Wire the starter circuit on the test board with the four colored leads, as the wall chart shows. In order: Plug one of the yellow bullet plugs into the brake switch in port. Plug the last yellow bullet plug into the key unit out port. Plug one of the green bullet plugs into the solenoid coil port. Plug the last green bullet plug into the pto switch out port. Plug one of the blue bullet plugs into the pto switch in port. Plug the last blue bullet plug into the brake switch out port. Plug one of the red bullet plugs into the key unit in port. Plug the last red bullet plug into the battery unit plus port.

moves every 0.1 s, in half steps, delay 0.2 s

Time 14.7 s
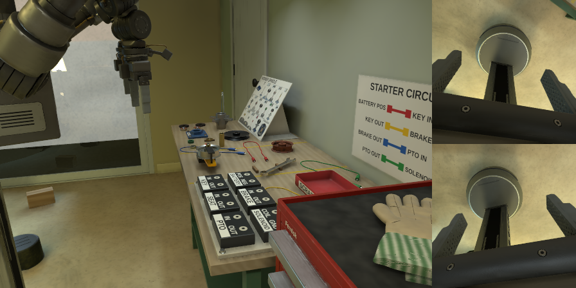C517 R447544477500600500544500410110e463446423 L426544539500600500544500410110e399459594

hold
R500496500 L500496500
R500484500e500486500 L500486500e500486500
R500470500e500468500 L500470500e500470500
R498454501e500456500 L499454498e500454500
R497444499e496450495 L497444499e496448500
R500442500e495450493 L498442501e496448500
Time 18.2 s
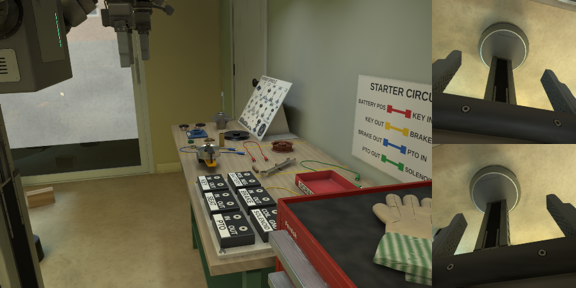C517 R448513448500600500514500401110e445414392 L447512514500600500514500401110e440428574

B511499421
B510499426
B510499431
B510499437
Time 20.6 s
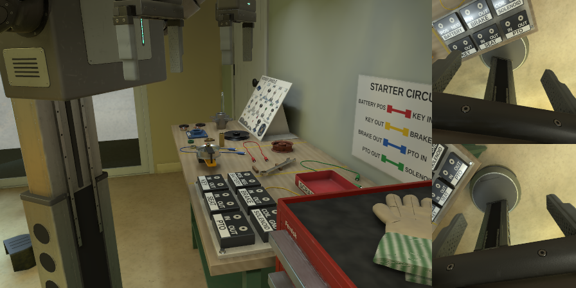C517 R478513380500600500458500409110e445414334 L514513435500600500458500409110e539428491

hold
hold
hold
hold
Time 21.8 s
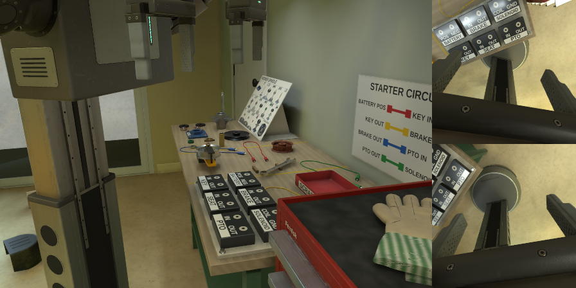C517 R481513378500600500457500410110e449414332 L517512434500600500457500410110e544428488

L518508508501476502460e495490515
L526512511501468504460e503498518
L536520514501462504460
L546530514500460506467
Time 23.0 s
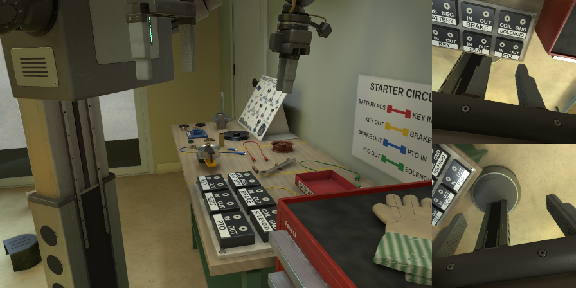C517 R482513378500600500457500410110e449414332 L539532440486599497518500402034e555445501

L541606512493470516500
L535606512492472514500
L530610510492472514500
L526610507492474512500
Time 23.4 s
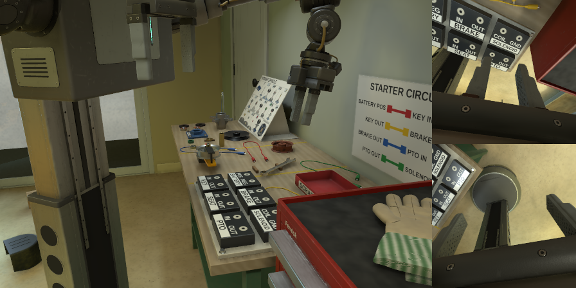C517 R482513378500600500457500410110e449414332 L549552443476597490540501408034e560462507

L521612505492476512500
L517612504491478510500
L512614504491482510500
L508614503492486507500
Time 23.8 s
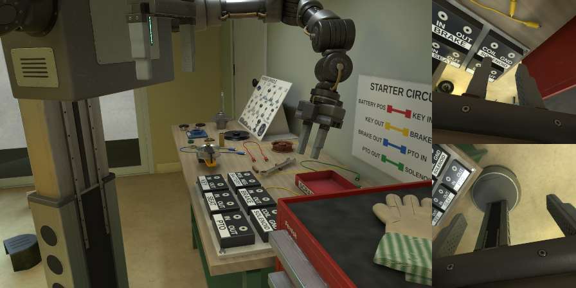C517 R482513378500600500457500410110e449414332 L555574445470593481555501417034e561480512

L505600502495490504500
L502584499
L501556497
L499536498
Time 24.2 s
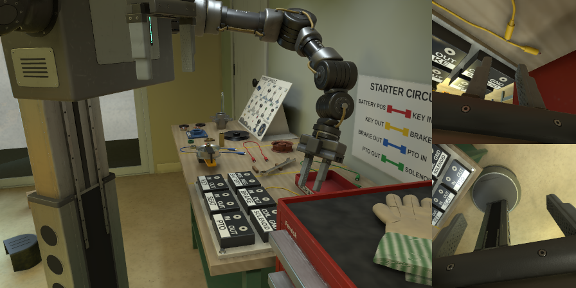C517 R482513378500600500457500410110e449414332 L556595445467591474564501423034e560496512

L500516500
hold
L500500500500498500500
L500500500
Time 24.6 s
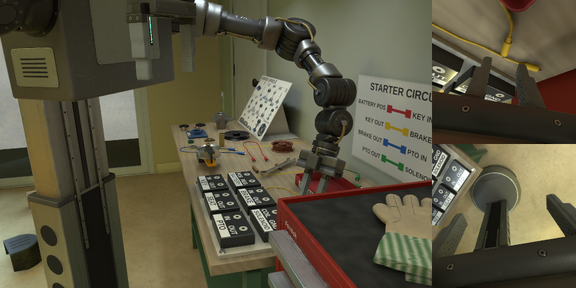C517 R482513378500600500457500410110e449414332 L557604445467591473564500423034e559502509

hold
L500502500497500503490
L497506499492500507500
L497512497486500514500
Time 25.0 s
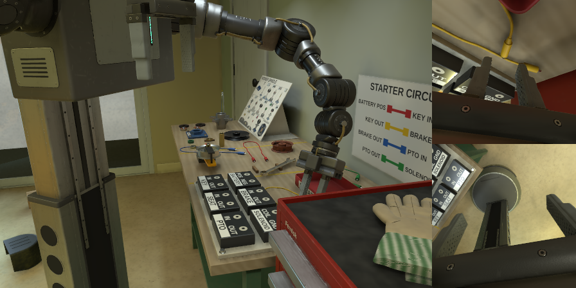C517 R482513378500600500457500410110e449414332 L557604445467591473565500424034e559502510

L497520497483500517500
L497528499482500520500
L499534498485500517500
L499532498489500511500
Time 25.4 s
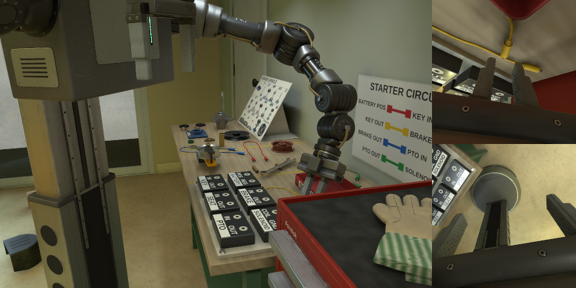C517 R482513378500600500457500410110e449414332 L556606445460585466565500424024e558506510

L499526498
L500516500
hold
hold
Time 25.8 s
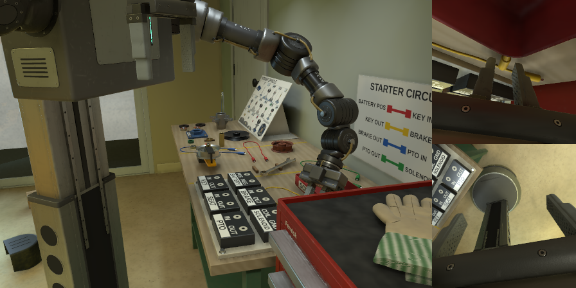C517 R482513378500600500457500410110e449414332 L556612444453579460565499424024e556513508

L500500500
L500500500500500500476
hold
hold
hold
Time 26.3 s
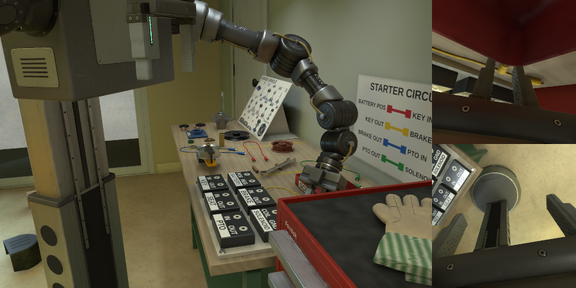C517 R482513378500600500457500410110e449414332 L556613444453579460565499424024e555513508

hold
hold
L500494500502500499500
L500488500503500497500
L500476500508500493500
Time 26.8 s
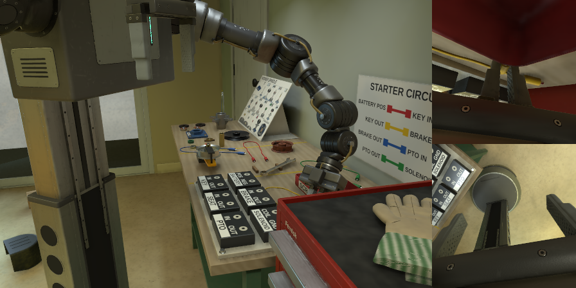C517 R482513378500600500457500410110e449414332 L556613444453579460565499424011e555513508

L498466501515500483500
L500460500519500478500
L501462502519500478500
L501472502513500484500
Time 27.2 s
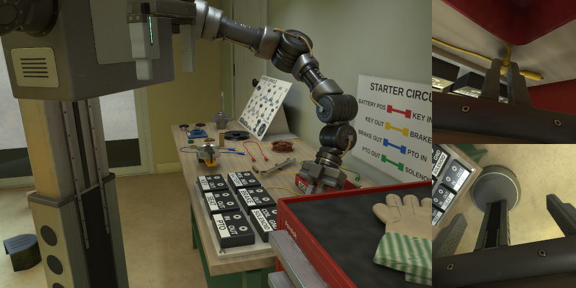C517 R482513378500600500457500410110e449414332 L556609444458583464565500424011e557509509

L501486502508500493500
hold
hold
L499484498500498500500
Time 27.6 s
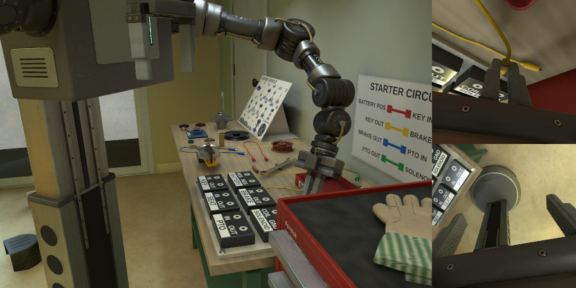C517 R482513378500600500457500410110e449414332 L556604445468591472565499424011e559502510

L497466499503494497500
L496448501508486493500
L494442507513478489500
L491444510516470485500
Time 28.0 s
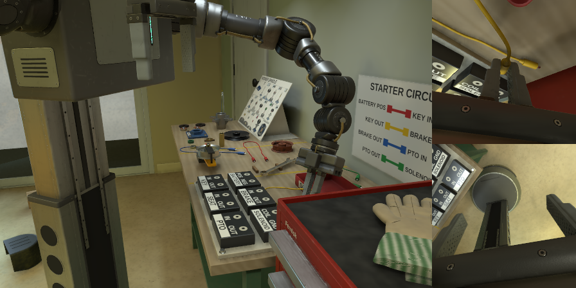C517 R482513378500600500457500410110e449414332 L556601445469591473566500425011e559500511

L489450511519468484500
L488458513520466486500e505462496
L488464513523466487500e505464481
L486468514523466487500e505466470
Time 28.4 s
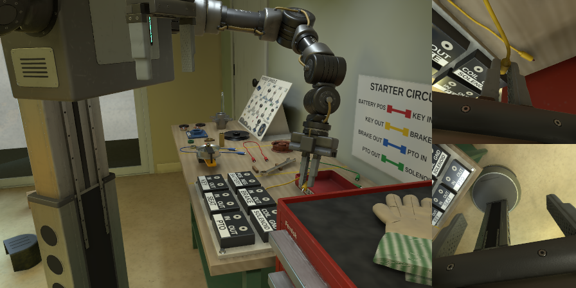C517 R482513378500600500457500410110e449414332 L555591446482596478578500438011e560493515

L482470515524466489500
L481472518524466491500
L481474518524466491500
L479480519525466492500
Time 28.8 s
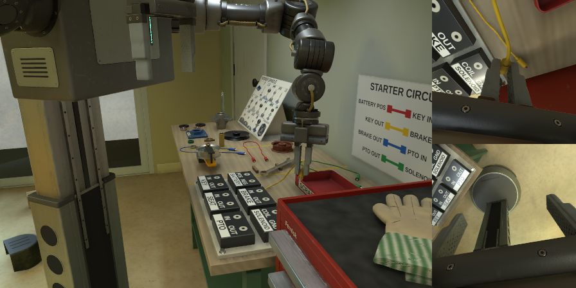C517 R482513378500600500457500410110e449414332 L552584449495599489591500458011e561486510

L478482519526466494500
L478484521526466496500e498470439
L476486522527464498500e494464436
L476490522525464499500e490464435
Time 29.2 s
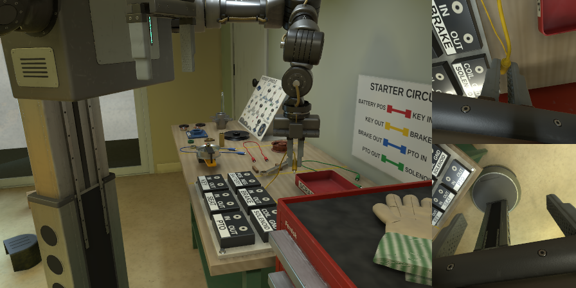C517 R482513378500600500457500410110e449414332 L548580453501600505598500479011e561482501

L475494523526466501500e490474442
L476494520527466502500e489482444
L476500520525466503500e489486449
L476506522526466505500e490500457
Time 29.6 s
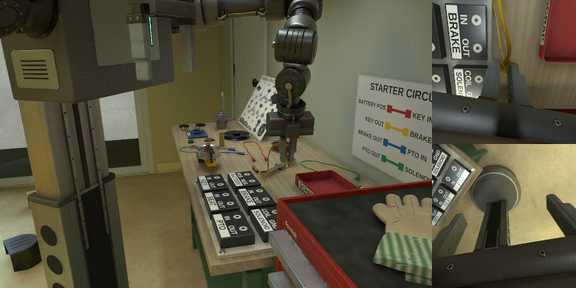C517 R482513378500600500457500410110e448415332 L544578457499597522600500503011e560476489

L476506522526466505500
L476506520524466508500
L476510520524466508500e494518474
L478514519523466510500e494514472
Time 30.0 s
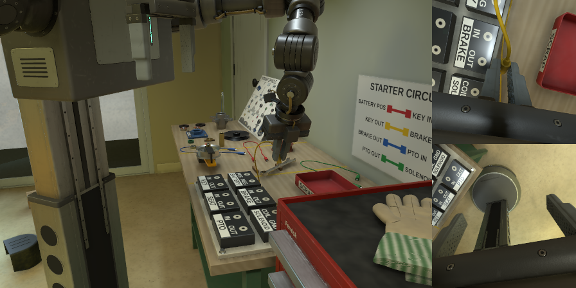C517 R482513378500600500457500410110e449414332 L539578461490592538597500526011e558475481

L477516518524466512500e493524477
Re502500499 L479518517522466513500e496534489
L481522516520466514500
L484522515518466514500
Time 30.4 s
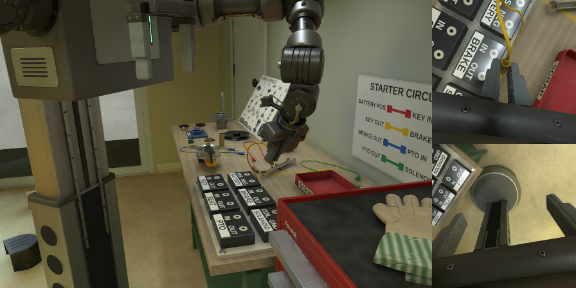C517 R482513378500600500457500410110e449414332 L535580465474584548588500548011e556479476

L482530515519466516500
L485530512520466518500
L486534508517468517500e487550484
L488540507515472516500e483548479
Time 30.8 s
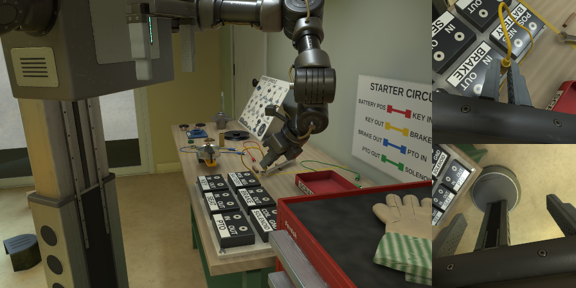C517 R482513378500600500457500410110e449414332 L531585468455573550575500567011e556488475

L491542505510476513500e485550482
L495538504505484509500e486544486
L497530503
L499518503
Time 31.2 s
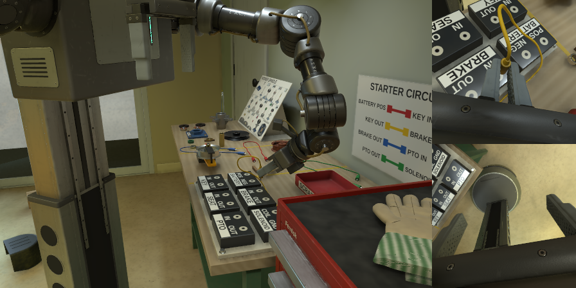C517 R482513378500600500457500410110e449414332 L529592469437562547560500580011e553499472

L500506500500500500500
hold
hold
hold
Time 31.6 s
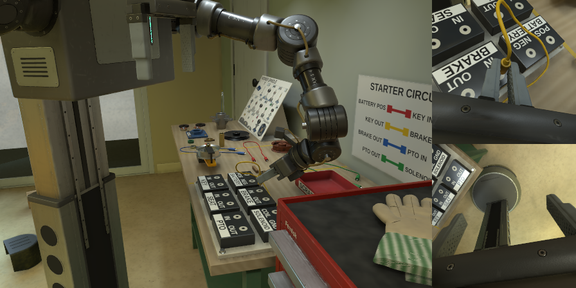C517 R482513378500600500457500410110e449414332 L529596470435561545557500582011e551503470

L497508499
L497514497
L497516497501500502500
L500514500
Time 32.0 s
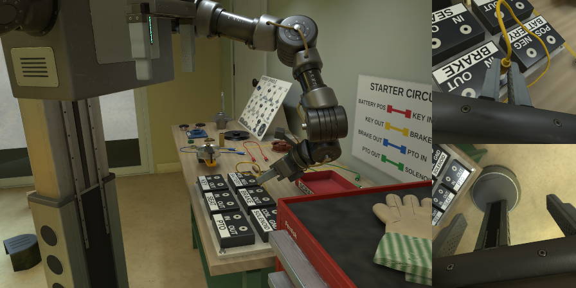C517 R482513378500600500457500410110e449414332 L528597470435561545557500582011e551503470

L500514500
L498514501
hold
hold
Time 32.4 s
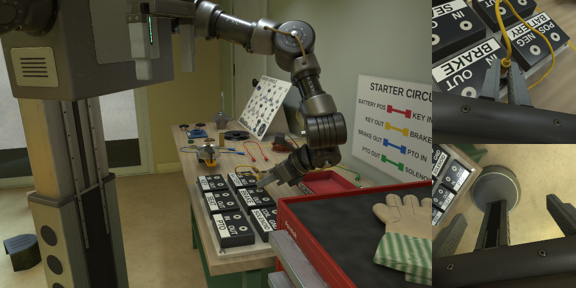C517 R482513378500600500457500410110e449414332 L528600469434560546557500582011e549506468

hold
L498512501
L500520500
L500524500
L498524501
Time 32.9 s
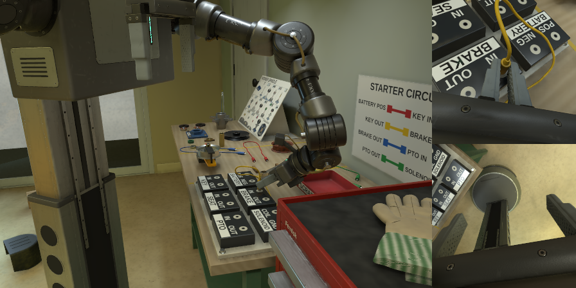C517 R482513378500600500457500410110e449414332 L528600470434560546557500582011e549507467

L498522501
hold
hold
L498514501
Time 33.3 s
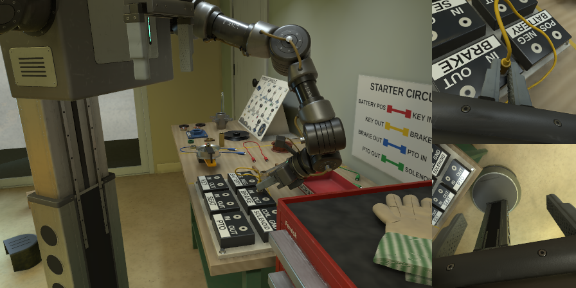C517 R481513378501600500457500410110e449414332 L528602469434559546557499582011e547509465

L498506501
L498502501
L500500500496500500500
hold
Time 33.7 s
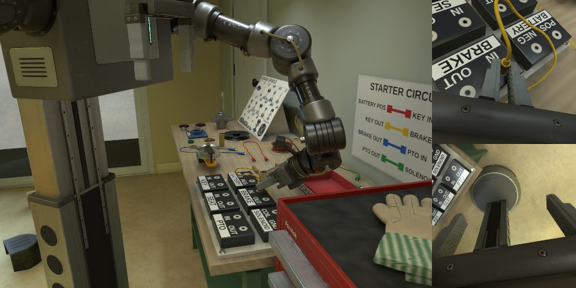C517 R481513378500600500457500410110e449414332 L528602469434559546557500582011e548508466

hold
hold
hold
L500500500500500500523
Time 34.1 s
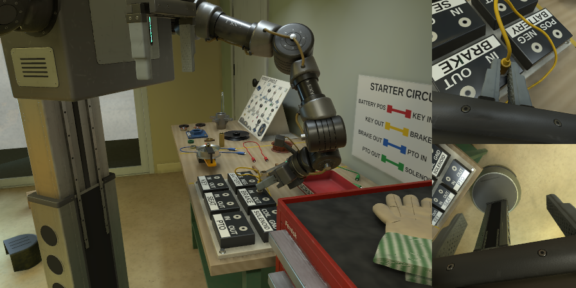C517 R482513378500600500457500410110e449414332 L528602470434560545557501582011e549508468

hold
hold
hold
hold
hold
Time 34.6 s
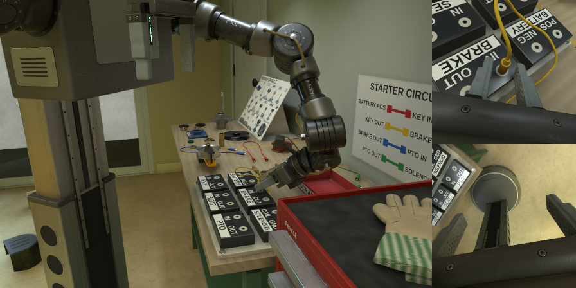C517 R482513378500600500457500410110e449414332 L528602470434560545557501582034e549508468

L502498499
L510488492
L521474483499500498500
L533452474497500493500
L540436471492502486500
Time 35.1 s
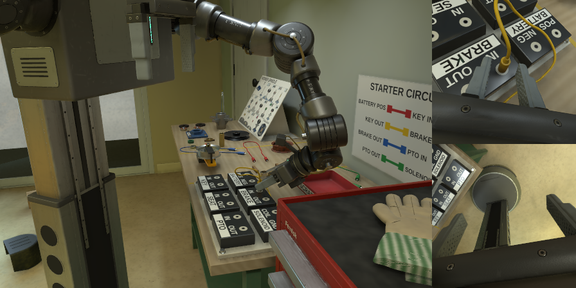C517 R482513378500600500457500410110e449414332 L530600469434560545557501582034e549507467

L537430473485504478500
L528434478478508470500
L519444482474508467500
L514450482474508465500
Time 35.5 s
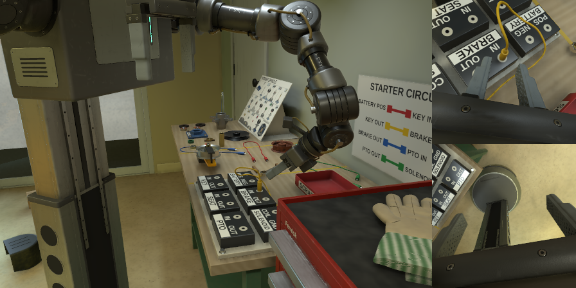C517 R482513378500600500457500410110e449414332 L536588463442570542559500581034e553495469

L512458480474506467500
L511464479474506467500
L510470477473508470500
L512474476473508470500
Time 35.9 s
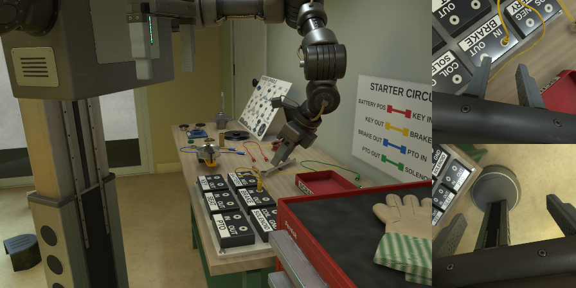C517 R482513378500600500457500410110e449414332 L539579460463588530563500578034e559480485

L514480475473510470500
L513486473473510470500
L514492471471510470500
L516498468471510470500e501492523
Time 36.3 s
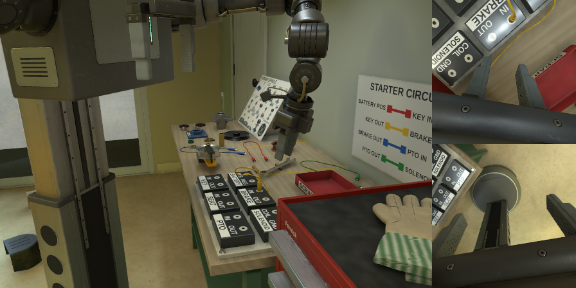C517 R482513378500600500457500410110e449414332 L542574455484597515568500574034e560472494

L519506465471510470500e502500516
L520512462471512470500
L521522460470512473500
L522534457468514474500
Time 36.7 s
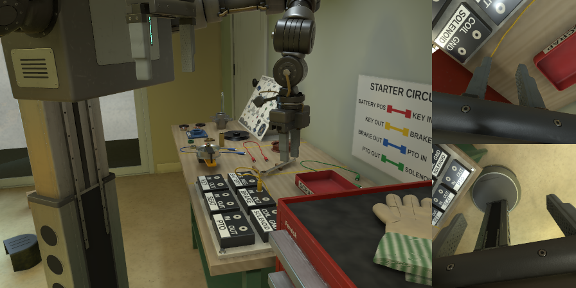C517 R482513378500600500457500410110e449415332 L545574448504600496573500569034e561471498

L522546453469514476500
L523558448469516476500
L525574447470518477500
L524586452473520480500e490602536
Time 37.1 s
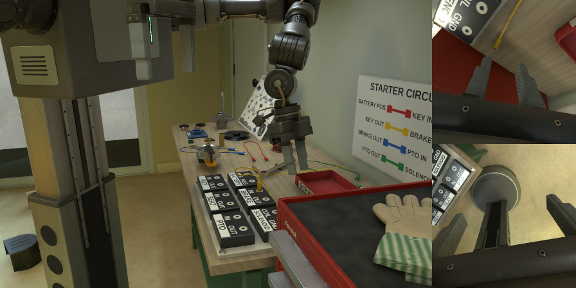C517 R482513378500600500457500410110e450414332 L549581439519595475579500561034e561479502

L520588464480520486500e487590527
L514576475486516492500
L508554486492510495500
L502540493
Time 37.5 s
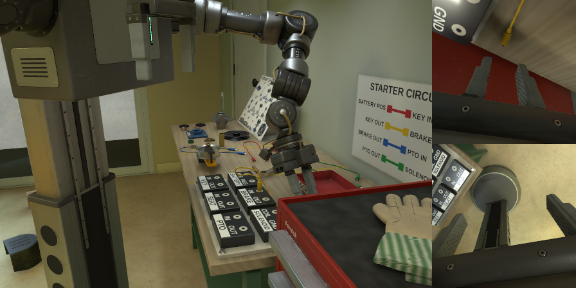C517 R482513378500600500457500410110e449414332 L553597431525587458586500551034e560497507

hold
L499508498
hold
hold
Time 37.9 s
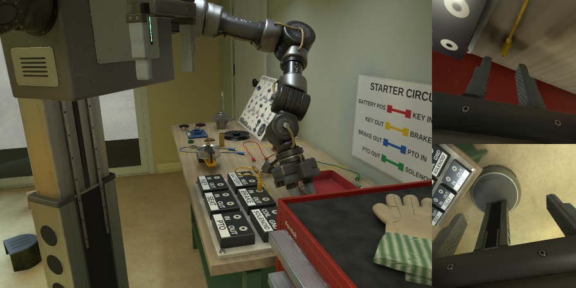C517 R482513378500600500457500410110e449414332 L554603429525585455587500548034e558504508

hold
L499504496495502498490
L502508493487504494500e489534532
L503518492480504488500e479558551
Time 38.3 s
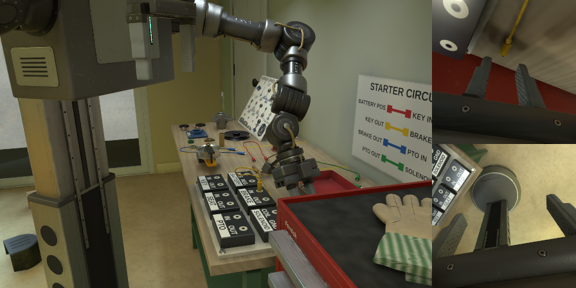C517 R482513378500600500457500410110e449414332 L554604429525585454588500548034e558505508

L507524495475502486500
L504530499478502487500
L504532499481502490500
L501528497489502494500
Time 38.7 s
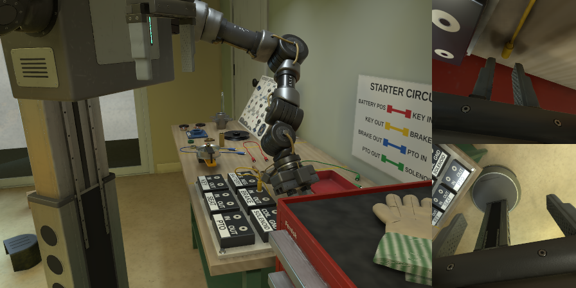C517 R482513378500600500457500410110e449414332 L555608428529577443589500546024e555513515

L499522498e484530508
L499512498
hold
hold
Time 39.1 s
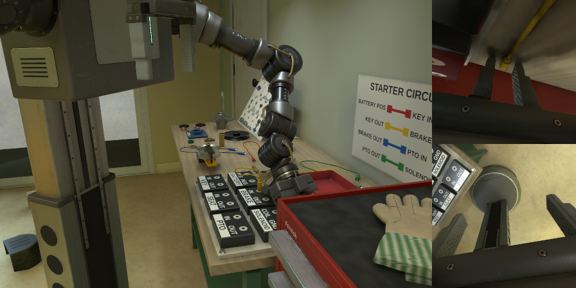C517 R482513378500600500457500410110e449414332 L555613427531572438589500545024e551521518

L500498500500500500476
hold
hold
hold
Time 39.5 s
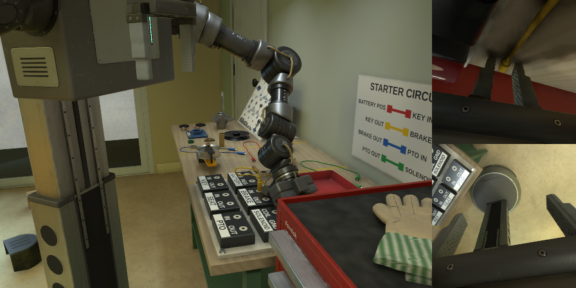C517 R482513378500600500457500410110e449414332 L555613427532572438589500545024e551522518

hold
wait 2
L500492500503500501500
L499484498505500502500
L499470498514500508500
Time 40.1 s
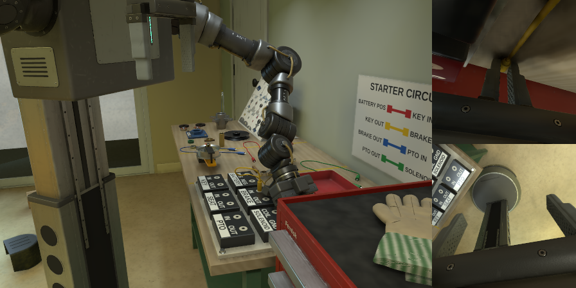C517 R482513378500600500457500410110e449414332 L555613427532572438589500545011e551522518

L498464501524500512500
L500460500527500515500
L501468502525500514500
L499480503516500509500
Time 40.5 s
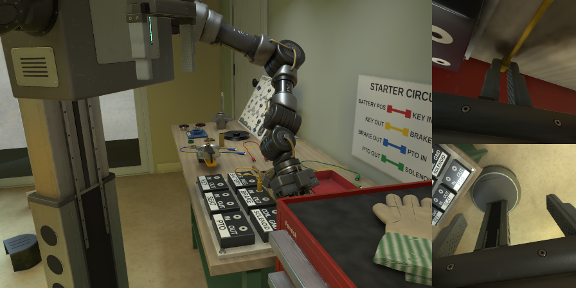C517 R482513378500600500457500410110e449414332 L555608427528578444589500545011e554516516

hold
L498498501
hold
hold
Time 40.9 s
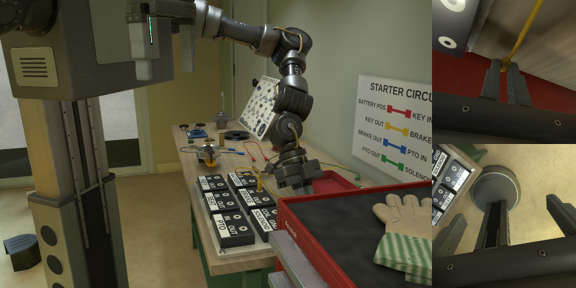C517 R482513378500600500457500410110e449414332 L555604428523586454589500545011e557508511

L500484500
L496466501503500501500
L488442509511502506500
L479426519521504511500e521420470
